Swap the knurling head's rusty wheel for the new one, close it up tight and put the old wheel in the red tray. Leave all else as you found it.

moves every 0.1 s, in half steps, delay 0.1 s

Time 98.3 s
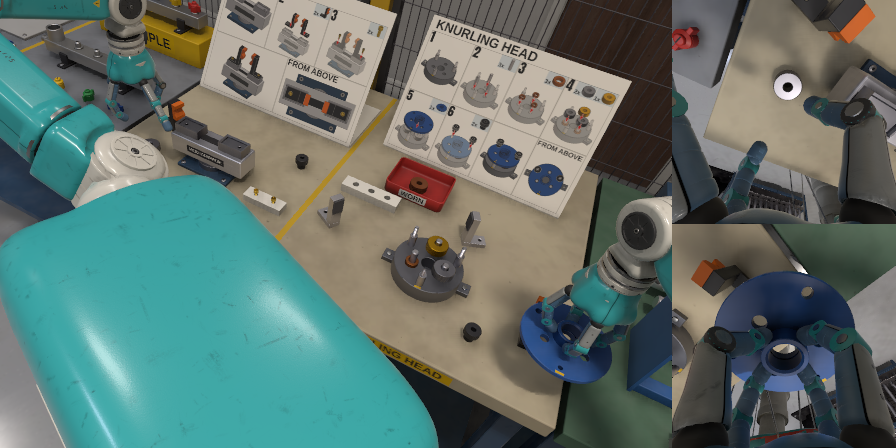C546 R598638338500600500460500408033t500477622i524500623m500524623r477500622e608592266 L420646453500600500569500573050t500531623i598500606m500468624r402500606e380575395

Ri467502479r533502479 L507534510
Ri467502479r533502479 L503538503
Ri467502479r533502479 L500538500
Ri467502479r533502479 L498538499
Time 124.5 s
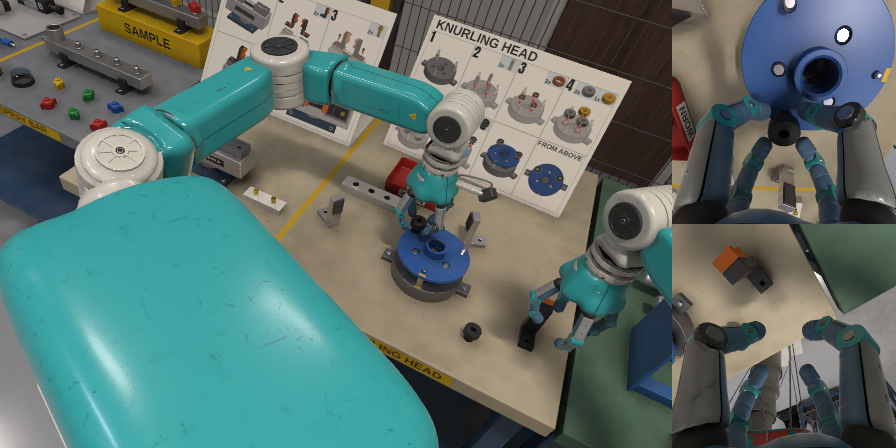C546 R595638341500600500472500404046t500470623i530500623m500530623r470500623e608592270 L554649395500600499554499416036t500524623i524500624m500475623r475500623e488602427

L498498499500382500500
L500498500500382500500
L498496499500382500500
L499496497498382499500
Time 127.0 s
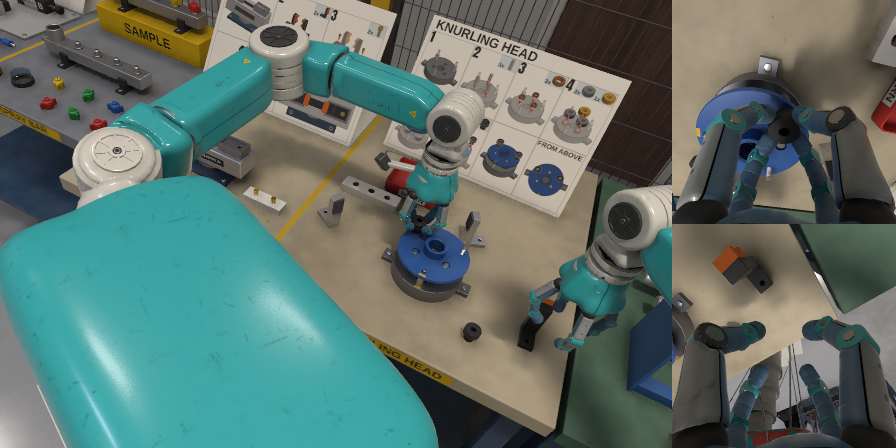C546 R595638341500600500472500404046t500470623i530500623m500530623r470500623e608592270 L554648395501600500469501595024t500519624i519500624m500482624r482500625e488598427

L498498499502618501500t500486493i479500489m500519489r520500488
L498498499501618498500t500487494r519500490
L500496500501618498500i481500490r518500490
L500496500502618501500m500517491
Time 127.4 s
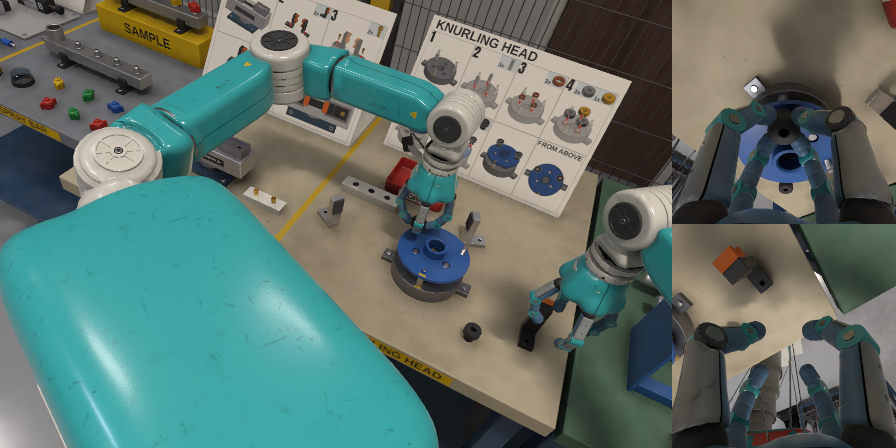C546 R595638341500600500472500404046t500470623i530500623m500530623r470500623e608592270 L554649395501600499554500584021t500518623i518500623m500483623r483500623e488600427

L500496500502618501500t500488494i480500490m500518490r519500490
L500496500501618498500t500486493i477500488m500521489r521500488
L500496500501618498500t500485492i475500486m500523487r523500486
L500496500501618498500t500484491i474500485m500524485r524500485
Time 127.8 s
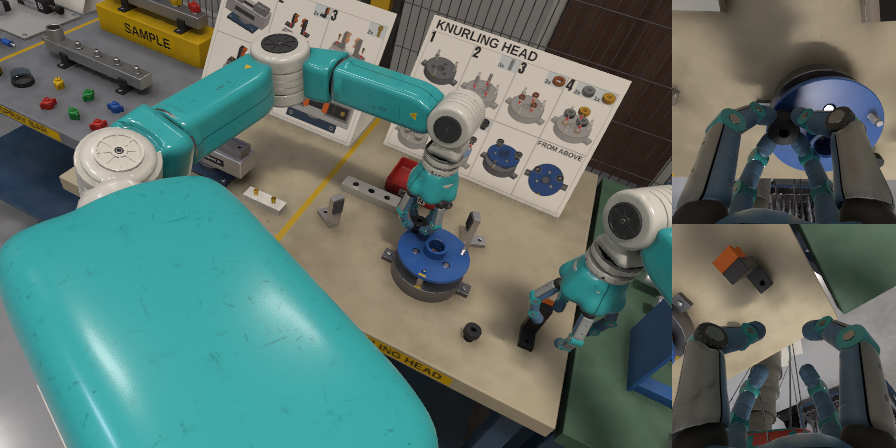C546 R595638341500600500472500404046t500470623i530500623m500530623r470500623e608592270 L554649395500600500599500511021t500517623i517500623m500483623r483500623e488601427

L501496498502618501500i475500485
L501496498502618501500
L501496498501620498500
L501496498501620498500
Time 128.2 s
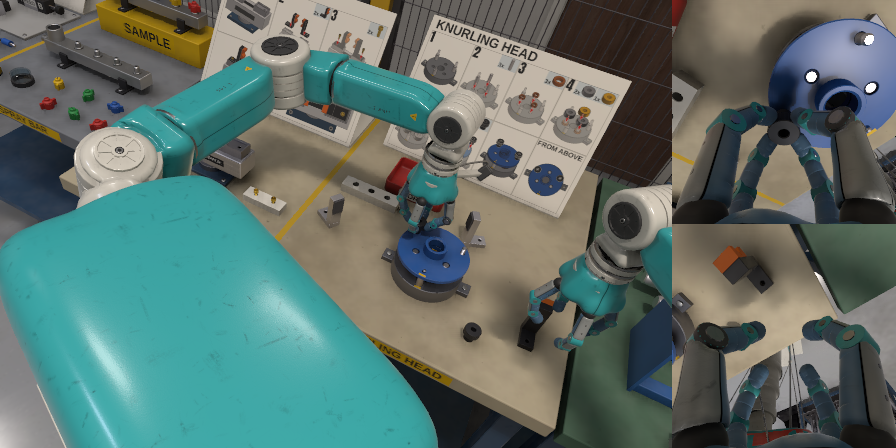C546 R595638341500600500472500404046t500470623i530500623m500530623r470500623e608592270 L554649395500600500562500422021t500517623i517500623m500483623r483500623e489602427

L501496498500618500500
L501496498500618500500
L501496498500618500500
L501496498501618498500
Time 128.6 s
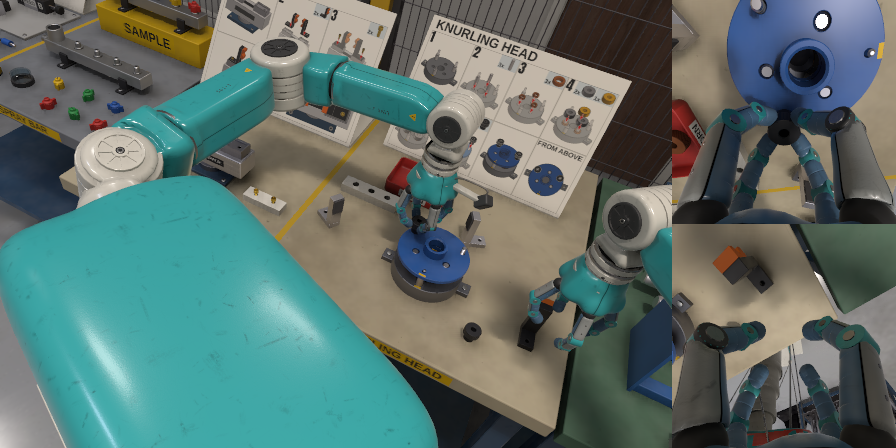C546 R595638341500600500472499404046t500470623i530500623m500530623r470500623e608592270 L554649395500600500478500402021t500517623i517500623m500483623r483500623e489603427

L501496498501618498500
L501496498501618498500
L501496498502618501500
L499496497502620501500
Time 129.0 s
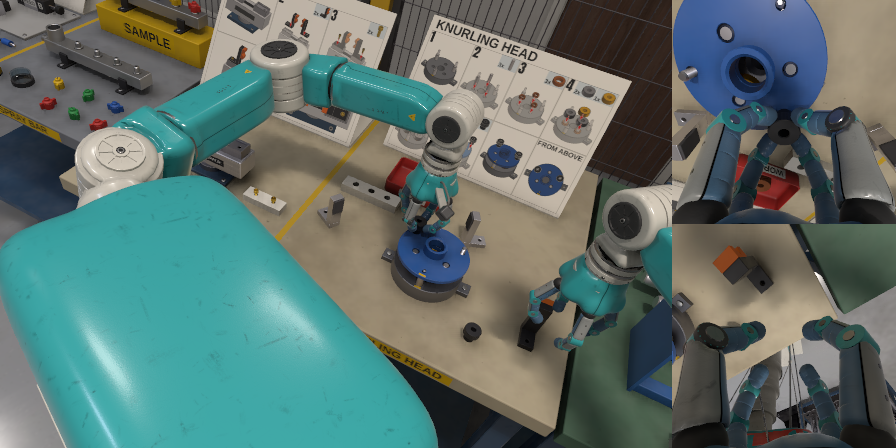C546 R595638341500600500472500404046t500470623i530500623m500530623r470500623e608592270 L554649395500600500416500445021t500517623i517500623m500483623r483500623e489604427

L499496497501620498500
L499496497501610498500
L499496497500568500500
L499496497500524500500
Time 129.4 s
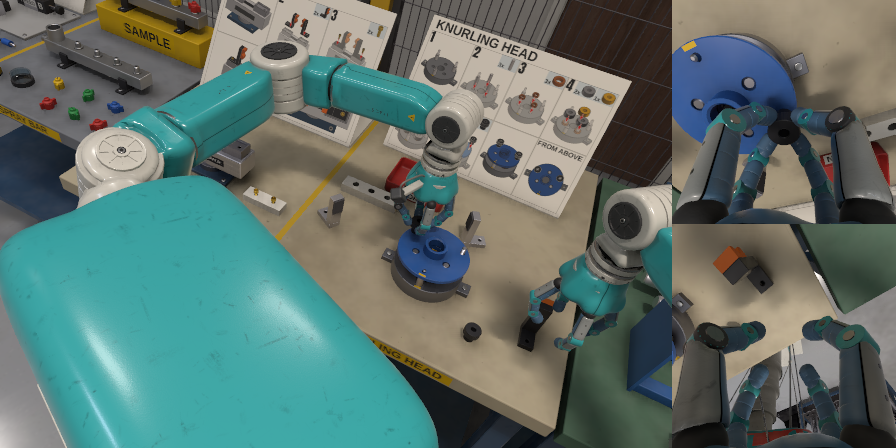C546 R595638341500600500472500404046t500470623i530500623m500530623r470500623e608592270 L554649395500600500404501527021t500517623i517500623m500483623r483500623e489604427

L499496497500504500500
hold
Lt500488494i481500490m500518491r519500490
Lt500496498i493500497m500506497r507500497
L498496499500490500500t500501500i501500500m500499500r499500500
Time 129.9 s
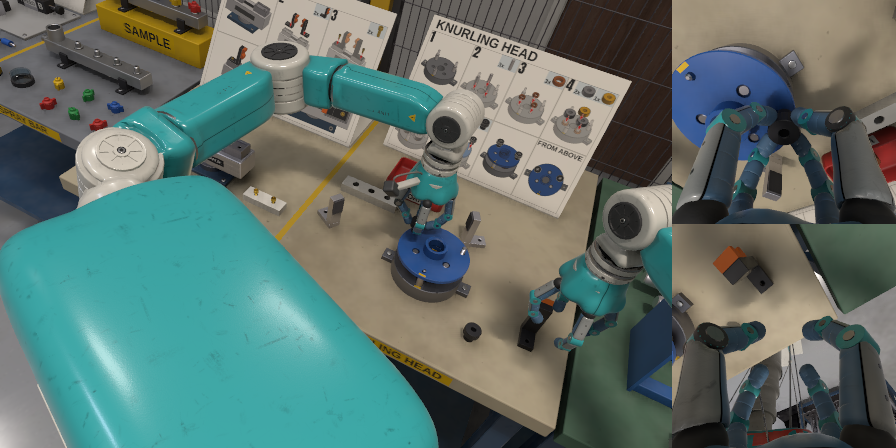C546 R595638341500600500472500404046t500470623i530500623m500530623r470500623e608592270 L554649395500600500404500529021t500518623i517500623m500483623r483500623e489604427

L498496499500450500500t500502500i502500500m500498500r498500500
L498496499500408500500t500503500i503500500m500497500r497500500
L498498499500388500500t500504500i504500500m500496500r496500500
L498498499500382500500t500505500i505500500m500495500r494500500
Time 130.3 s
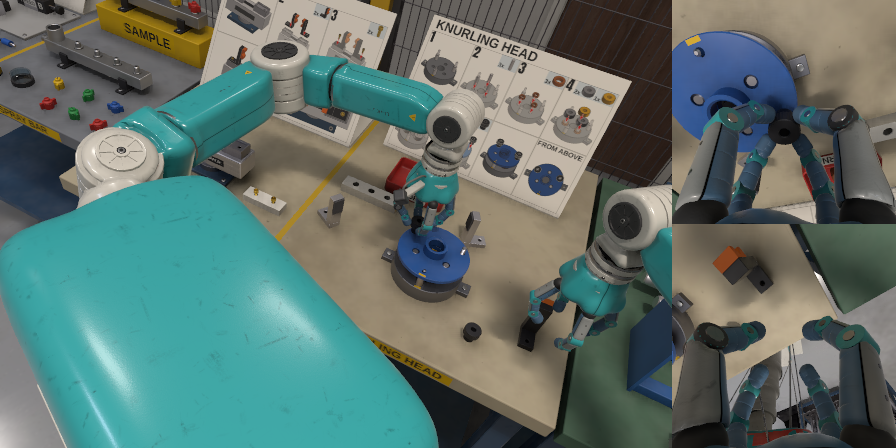C546 R595638341500600500472500404046t500470623i530500623m500530623r470500623e608592270 L554649395500600500402500482027t500521623i520500624m500480623r480500624e489604427

L500496500498382499500t500503500r496500500
L500496500498382499500
L498498499500382500500
L499498497500382500500
